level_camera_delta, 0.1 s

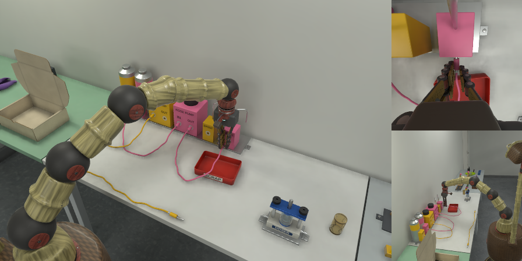R 120 886 1012, 2 100 5, 89 1 -45, 12. Base. Camera 954, 0 63 78, 100 0 0

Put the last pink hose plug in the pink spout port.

R508496514502500498488 B500500500
